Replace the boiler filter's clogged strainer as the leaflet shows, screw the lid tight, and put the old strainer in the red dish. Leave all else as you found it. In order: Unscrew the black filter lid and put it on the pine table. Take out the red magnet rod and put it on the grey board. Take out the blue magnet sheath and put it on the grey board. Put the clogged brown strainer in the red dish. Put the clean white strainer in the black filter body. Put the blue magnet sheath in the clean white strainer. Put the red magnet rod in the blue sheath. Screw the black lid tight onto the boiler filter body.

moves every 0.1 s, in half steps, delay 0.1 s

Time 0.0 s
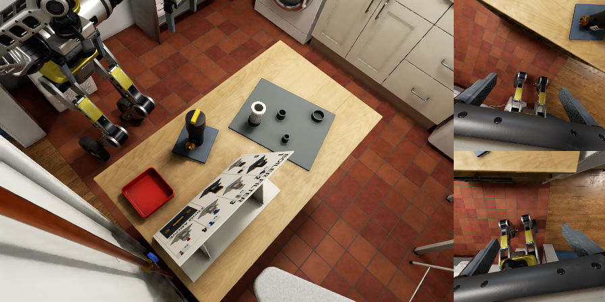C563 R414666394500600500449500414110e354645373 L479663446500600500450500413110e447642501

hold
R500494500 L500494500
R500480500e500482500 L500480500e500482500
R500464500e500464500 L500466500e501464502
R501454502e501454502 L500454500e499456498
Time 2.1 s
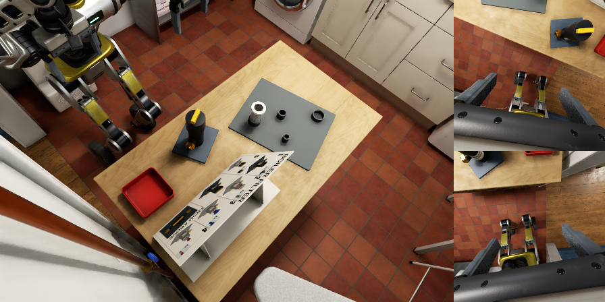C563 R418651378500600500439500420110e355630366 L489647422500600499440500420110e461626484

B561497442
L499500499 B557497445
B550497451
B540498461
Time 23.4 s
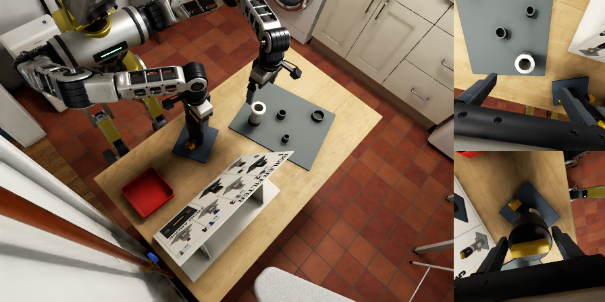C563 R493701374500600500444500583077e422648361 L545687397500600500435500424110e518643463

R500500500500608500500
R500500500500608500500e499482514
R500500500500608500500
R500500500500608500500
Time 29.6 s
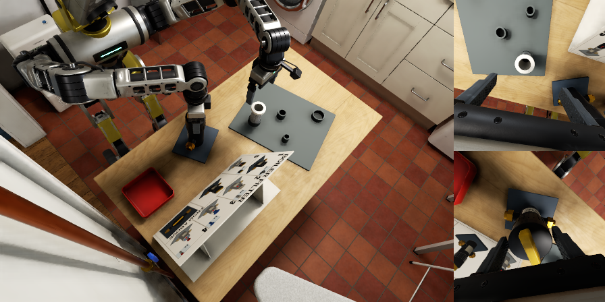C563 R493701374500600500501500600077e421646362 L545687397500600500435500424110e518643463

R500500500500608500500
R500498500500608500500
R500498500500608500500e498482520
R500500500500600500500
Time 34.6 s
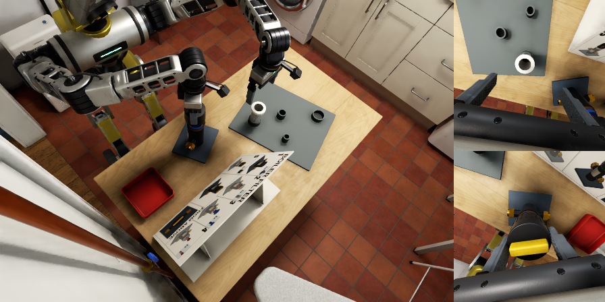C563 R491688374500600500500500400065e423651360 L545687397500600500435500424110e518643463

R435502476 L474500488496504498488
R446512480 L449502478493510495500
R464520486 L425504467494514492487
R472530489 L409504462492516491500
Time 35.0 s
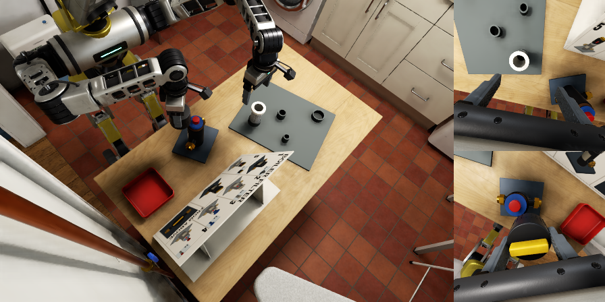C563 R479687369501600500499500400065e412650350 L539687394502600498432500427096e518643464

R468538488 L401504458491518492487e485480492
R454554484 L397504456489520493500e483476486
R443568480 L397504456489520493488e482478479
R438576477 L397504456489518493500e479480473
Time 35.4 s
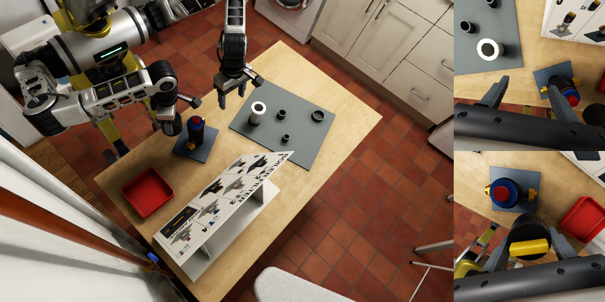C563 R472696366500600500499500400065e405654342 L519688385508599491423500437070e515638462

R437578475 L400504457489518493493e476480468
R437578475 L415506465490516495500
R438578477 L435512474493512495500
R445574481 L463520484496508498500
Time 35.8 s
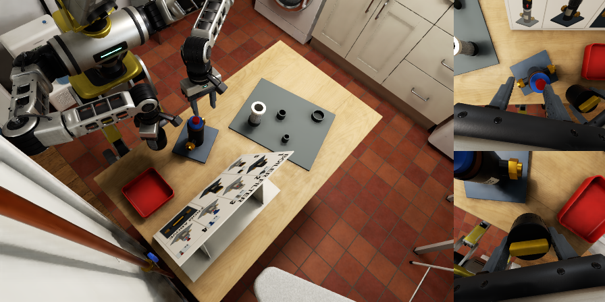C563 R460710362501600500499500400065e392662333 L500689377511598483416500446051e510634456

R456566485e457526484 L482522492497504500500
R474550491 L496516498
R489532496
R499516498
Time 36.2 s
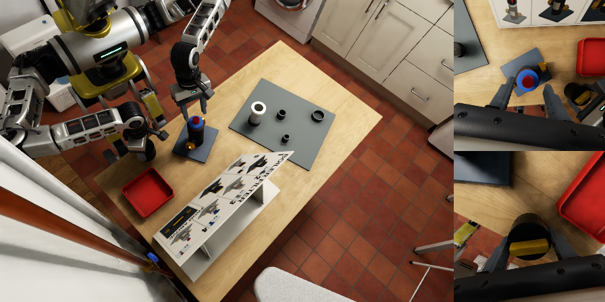C563 R449727358500600500499500400065e383668329 L493693374512597479413500450051e509634453

R500504500500502500500
hold
hold
L500506500
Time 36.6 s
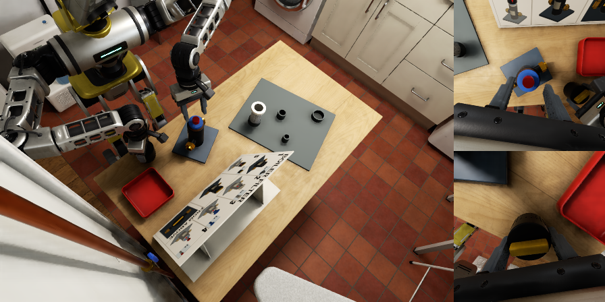C563 R449729358500600500499500400065e383669329 L493693374512597479413500450051e510634453

L500514500
R502504499 L500526500
R502506499 L502532499
R500508500 L503526500
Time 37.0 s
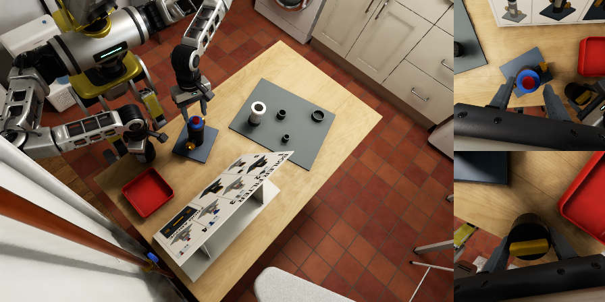C563 R449729357500600500499500400065e383670329 L493696374512597479413500450051e510635453

R500508500 L500516500
L500508500
hold
hold
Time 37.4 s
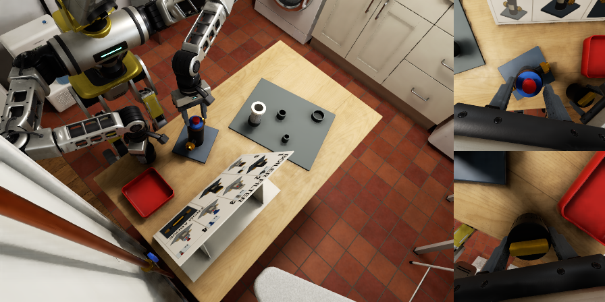C563 R449731357500600500499500400065e383670329 L493700374512597479413500450051e511637452

R498500501500500500522 L498500501500500500460
L500500500500500500460
R500500500 L500498500500500500460
L500500500500500500477
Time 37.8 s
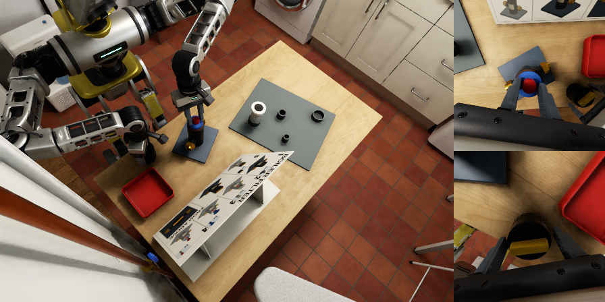C563 R449731358500600500499500400087e383670329 L493701374512597479413500450023e511637452

R500498500 L500496500
R500486500 L500488500
R499470498500502500508 L500472500e492486506
R496444498 L500448500e487480509
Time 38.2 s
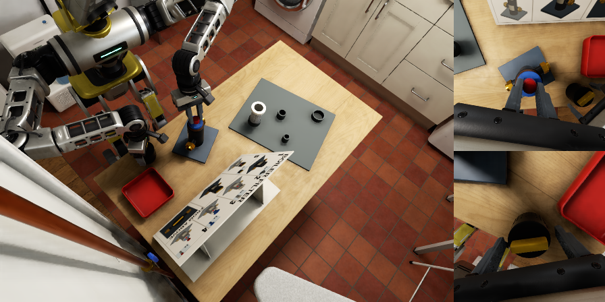C563 R449729357500600500499500400095e383670329 L493699374512597480413500450022e511637452

R493418498500504500507 L500426500e485478510
R493400498500506500500 L500416500e484478509
R493394498500506500506 L504418502500498500500e484480506
R495398497500506500500 L518438500500496500500e490488506
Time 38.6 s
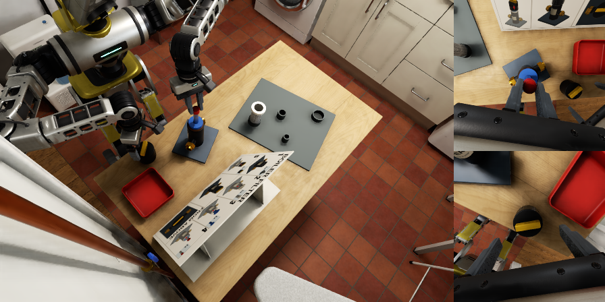C563 R448710357501600500495500400108e381662330 L493683374512597479413500450022e508632454

R496408498 L538462502500492500500
R497432500500502503500 L565490502500488500500
R497458500500502503500 L585506504500484500500
R499482498500502500500 L598520503500482500500
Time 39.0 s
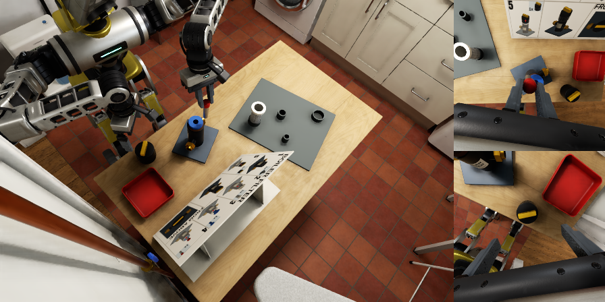C563 R446693357500600500492500400108e380654333 L503677375513597480417500444022e508632456

L599528505499482498500
L599534505499482498500e520522504
L599536505500482500500e516522500
L599538505500482500500e517526496
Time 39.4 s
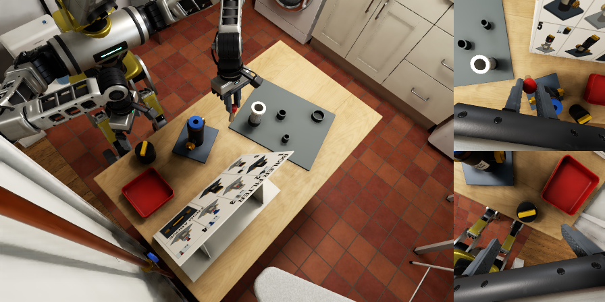C563 R446692356500600500492500400108e380653333 L525683376515597482425500433022e513637457

L599538505500480497500
L597538506500480497500
L596538505500482500500
L598538503500482500500
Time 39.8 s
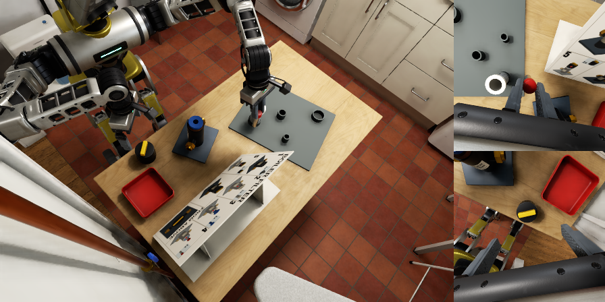C563 R446692356500600500492500400108e380653333 L546692377518597485436500424022e516643455

L598536503499482498500
L598536503499482498500
L593536505499482498500
L579536503500484500500
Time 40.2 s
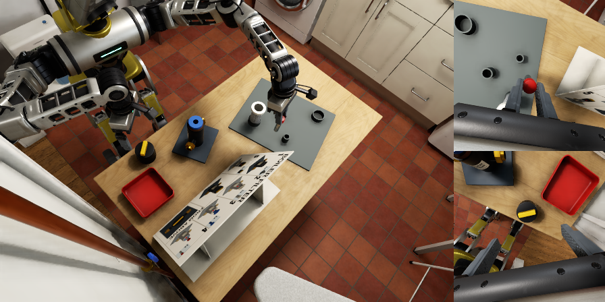C563 R446692356500600500492500400108e380653333 L567700379520597487446500416022e519652448

L561534501502488499500
L533530498
L512524498499498498500
L502512499
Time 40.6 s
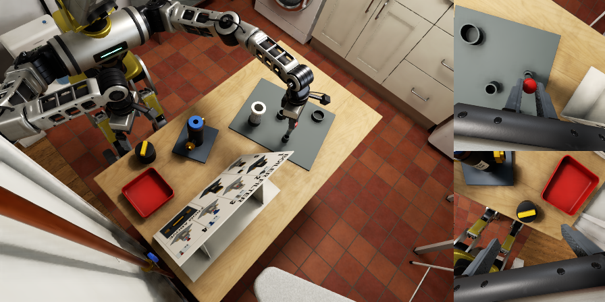C563 R446692356500600500492500400108e380653333 L578707379521597489453500412022e518661438

hold
hold
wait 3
L500506500
L500512500
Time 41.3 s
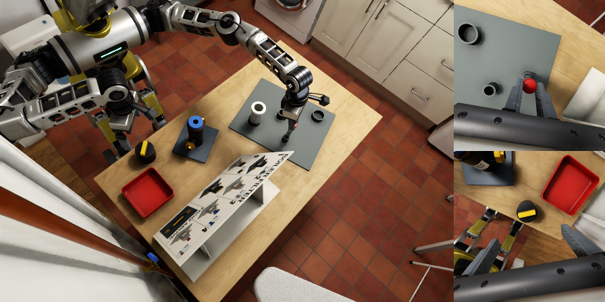C563 R446692356500600500492500400108e380653333 L578708379521597489453500412022e518661439

L501518502
L500520500
L500524500
L500528500
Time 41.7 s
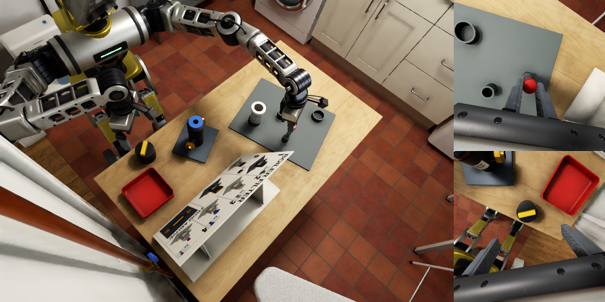C563 R446692356500600500492500400108e380653333 L578712379521597489453500412022e519663439

L500526500
L500522500
L500514500
hold
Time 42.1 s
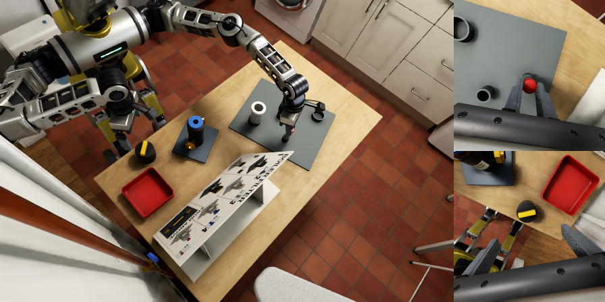C563 R446692356500600500492500400108e380653333 L578717379521597489453500412022e520665440

hold
hold
hold
L500500500500500500522
hold
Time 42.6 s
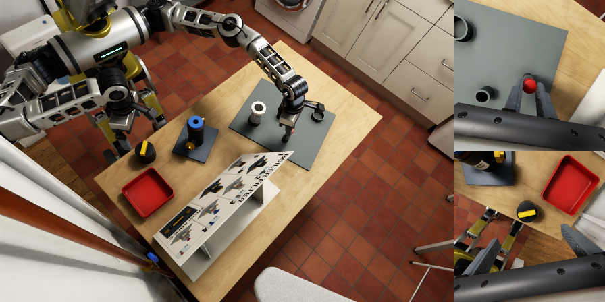C563 R446692356500600500492500400108e380653333 L578718379521597489453500412023e520665440

hold
hold
L498498501
L500488500
L500474500
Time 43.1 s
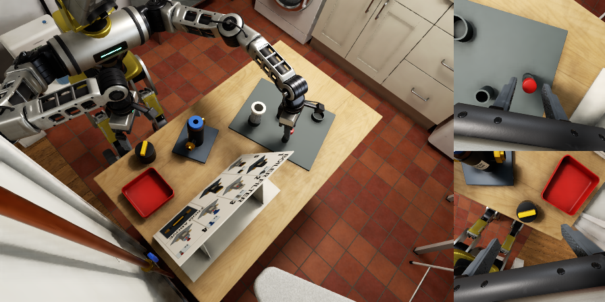C563 R446692356500600500492500400108e380653333 L578718379521597489453500412044e520665441

L493456498
L484444500501502502505
L462450498503502503500
L435466495504504505506
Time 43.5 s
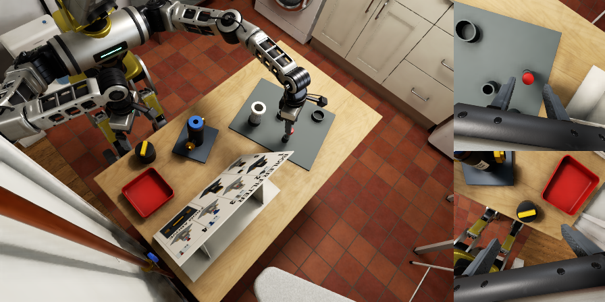C563 R446692356500600500492500400108e380653333 L576708379520597489452500412049e519661440

L412478496502504506500
L398482495504506507505
L393482494504506507500
L391482496505506509506
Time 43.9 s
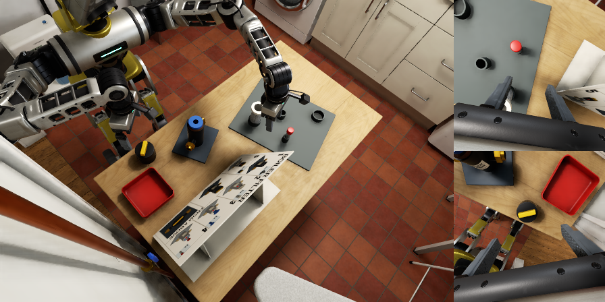C563 R446692356500600500492500400108e380653333 L557703378516598491449500414060e519653448

L391484496505506509500
L391484493505506509505
L390482494505506509500e485472497
L390482494505506509503
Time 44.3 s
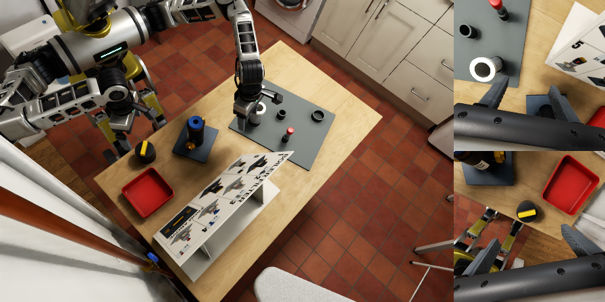C563 R446692356500600500492500400108e380653333 L533700376510599493445500416071e518648451

L391484496505506509500
L393484494506506508500
L394484493506506508500
L398484495505506509500e476478478
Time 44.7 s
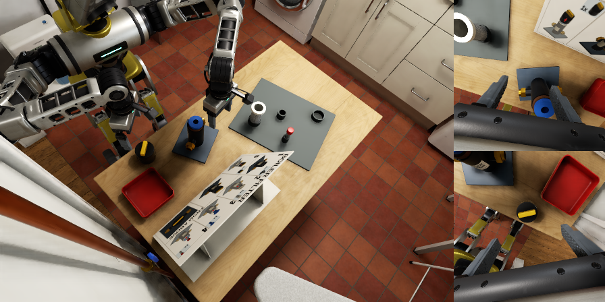C563 R446692356500600500492500400108e380653333 L510696375505600497442500419074e514643449

L416492498504504507500
L438500498504504505500
L466512497
L486520499
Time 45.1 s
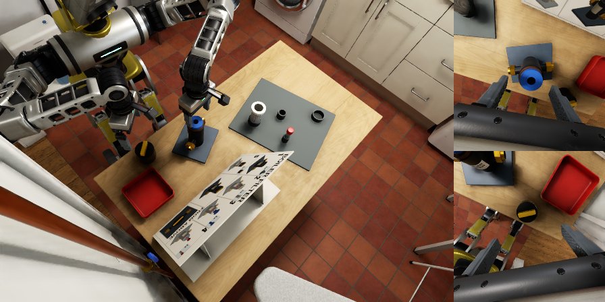C563 R446692356500600500492500400108e380653333 L494695374501600500439501421074e510639445

L496516498
hold
L500500500
hold
hold
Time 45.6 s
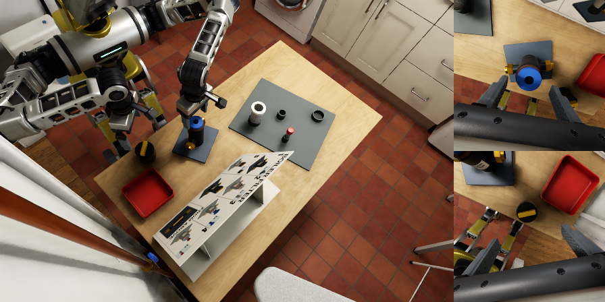C563 R446692356500600500492500400108e380653333 L493697374500600500439500421074e510640444

hold
L500506500
L502514499
L503524500
L503528500
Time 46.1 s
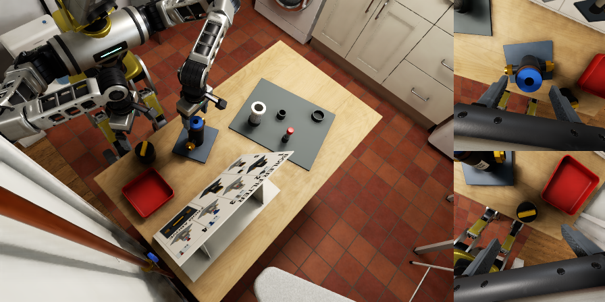C563 R446692356500600500492500400108e380653333 L493699374500600500439500421074e510640444

L502524499
L500516500
hold
hold
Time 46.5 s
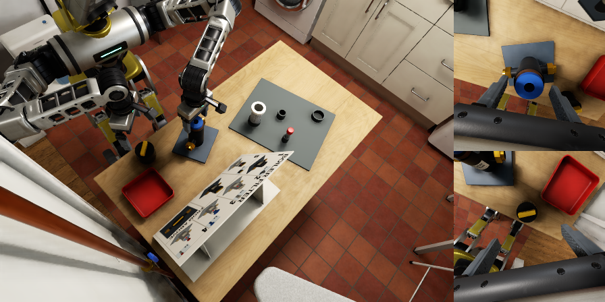C563 R446692356500600500492500400108e380653333 L493704374500600500439500421074e511642443

hold
L500500500498500501460
L500500500500500500460
L500500500500500500471
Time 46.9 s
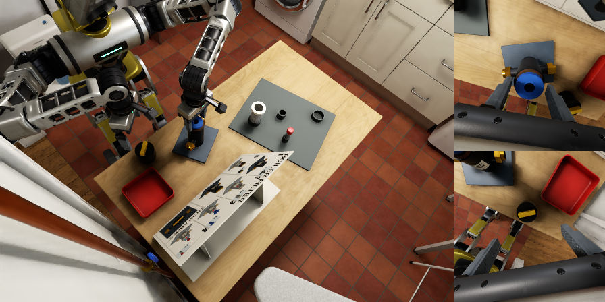C563 R446692356500600500492500400108e380653333 L493704374500600500439500421059e512642443

hold
L500494500
L500482500
L500458500e488480505
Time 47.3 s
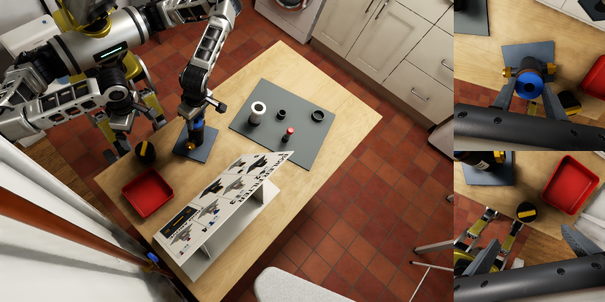C563 R446692356500600500492500400108e380653333 L493703374500600500439500421046e512642443

L500432500e481472506
L500416500e480472504
L501412502e480474501
R507500502 L512426505500498500500e485478505
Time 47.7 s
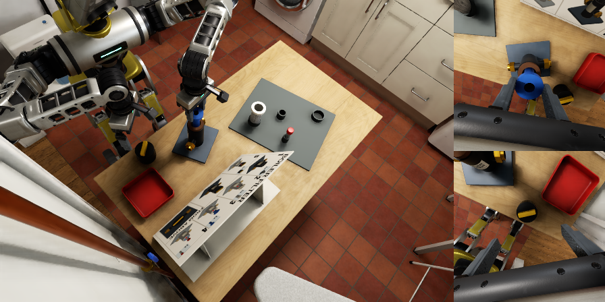C563 R446692356500600500492500400108e380653333 L493688374500600500439500421046e509638445

R515502505 L530454511500496500500
R534504513500502500495 L554480520500492500500
R555504521500504500500 L580498529500488500500
R574506529500504500494e572488526 L594508536500486500500
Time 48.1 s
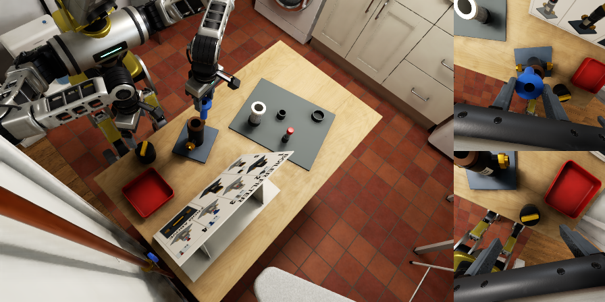C563 R452692358500600500491500400103e384653334 L501679377500600500442500418046e508635447

R588508532500506500500e582490535 L601514538502486499500
R594508536500506500493e589496542 L601514538502486499500
R594510536500506500500e588500548 L601516538500486500500
R594510536500506500494 L601514538500486500500
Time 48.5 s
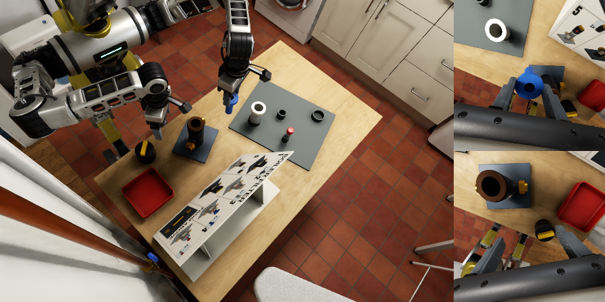C563 R470694366500600500487500401090e401651341 L523682385500600500451500413046e514640455

R592510534499506498500 L602514539502486499500
R581510531499504498497 L601516538502486499500e513518512
R565514524499504498500 L601516538499484498500e511516507
R541518515 L599516536499484498500e510520499
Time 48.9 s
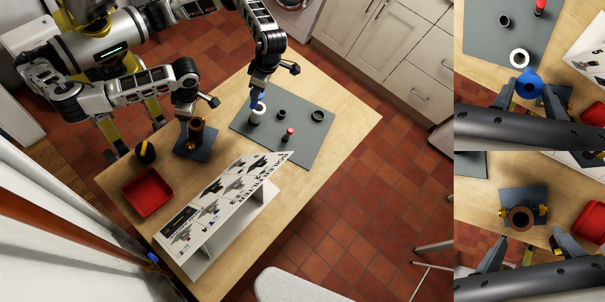C563 R489696373499600500483500401081e418653354 L545685394500600500461500408046e518644459

R521522506 L599518536500486500500e510524487
R508518501502500499500 L594530533502488499500e510528481
L585550532500488497500e514534483
L573566527500490497500e514538485
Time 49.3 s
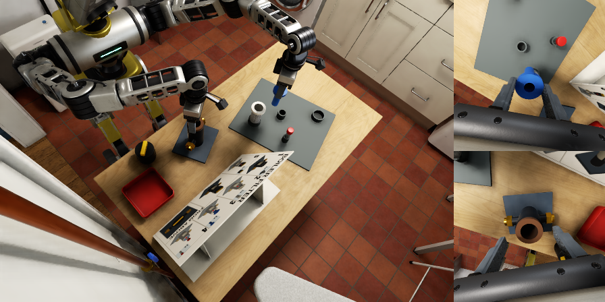C563 R493700374500600500482500402081e423655358 L565691402500600500471500404046e520649457

L557572520500492500500
L537562513500494500500
L518546506
R498500501 L506526500
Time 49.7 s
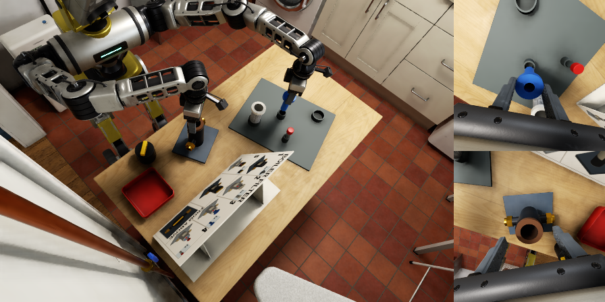C563 R493700374500600500482500402081e423655358 L576705406500600500476500403046e523658454

hold
hold
hold
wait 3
L498500501
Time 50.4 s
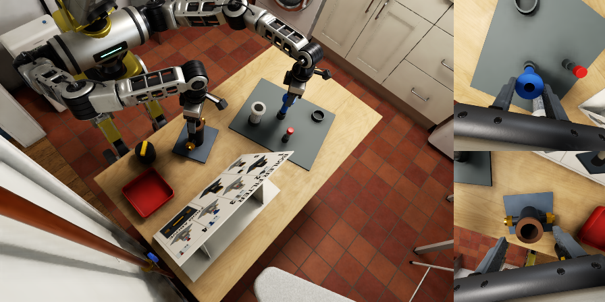C563 R493700374500600500482500402081e423655358 L576707406500600500476500403046e524659455

hold
hold
hold
L500506500
L501514502
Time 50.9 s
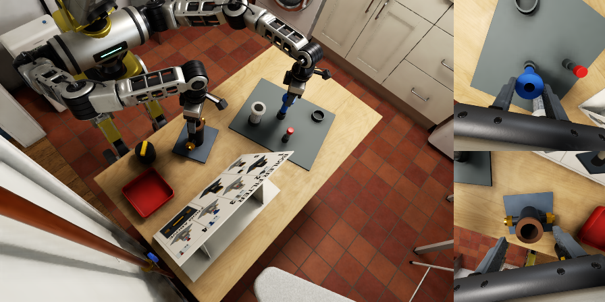C563 R493700374500600500482500402081e423655358 L576707406500600500476500403046e524659455

R500506500 L501518502
R500514500 L500520500
R500524500 L499524498
R500530500 L500528500
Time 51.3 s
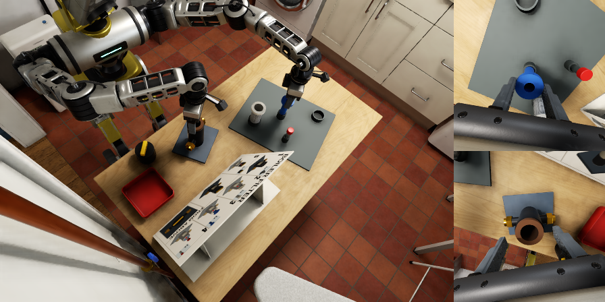C563 R493702374500600500482500402081e423656357 L576711406500600500476500403046e524660456

R500524500 L500528500
R502516499 L500524500
L500514500
hold
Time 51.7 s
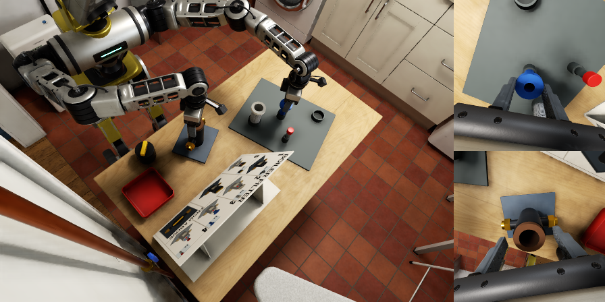C563 R493706374500600500482500402081e423658356 L576717406500600500476500403046e525662457

hold
R498500501500500500460
R498500501500500500460
R500500500500500500464
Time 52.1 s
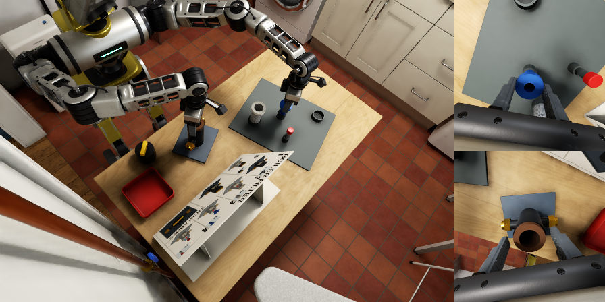C563 R493706374500600500482500402057e423658356 L576717406500600500476500403046e525663457

hold
hold
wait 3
L500500500500500500522
hold
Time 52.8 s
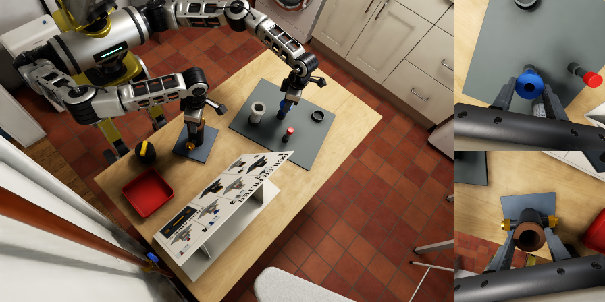C563 R493706374500600500482500402052e423658356 L576717406500600500476500403046e525663457

hold
hold
R500492500 L500494500
R500482500 L500484500
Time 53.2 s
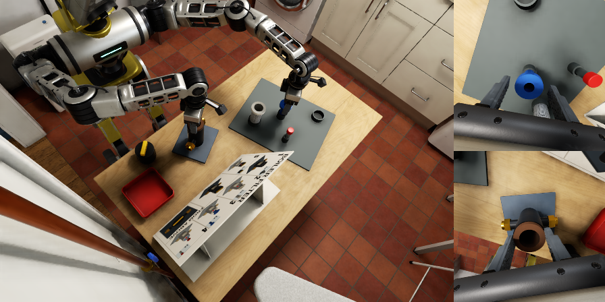C563 R493706374500600500482500402052e423658356 L576717406500600500476500403068e525663457

R500460500 L497470500500500500504
R500434500 L493460498
R500412500 L487462498500500500507
R500406500 L480476496
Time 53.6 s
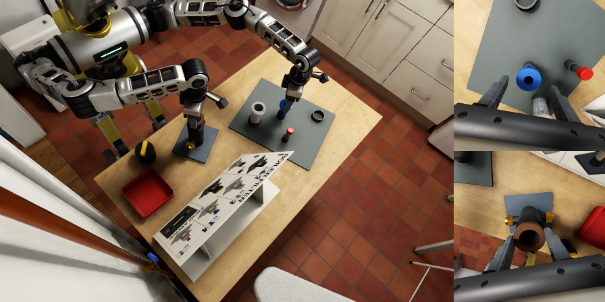C563 R493696374500600500482500402052e423655358 L575710406500600500476500403079e525660457

R495418494 L464486491
R486440483500504500500 L444486484
R472466464500508500500 L426484479e495472531
R455490441500512500500 L414482476e492470528
